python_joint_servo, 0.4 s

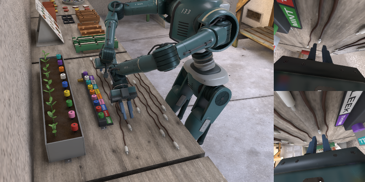R joints 87 19 -119 88 74 -103 -18, 456 -223 45, 0 -71 -71, 100 0 0, 19. L joints 86 25 -116 90 70 -105 -20, 456 259 45, -2 71 -70, -100 -2 1, 19. Torso joints 419. Base. Camera 729 1196 744, -27 -82 -51, -95 31 0
right.servo_j([1.523, 0.334, -2.071, 1.534, 1.290, -1.804, -0.308])
right.gripper.move(0.019)
left.servo_j([1.496, 0.440, -2.030, 1.567, 1.217, -1.826, -0.355])
left.gripper.move(0.019)
torso.move(0.419)
base.move(0.000, 0.000, 0.000)

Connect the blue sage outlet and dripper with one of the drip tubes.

right.servo_j([1.497, 0.359, -2.091, 1.513, 1.254, -1.764, -0.330])
left.servo_j([1.466, 0.461, -2.048, 1.538, 1.183, -1.783, -0.372])
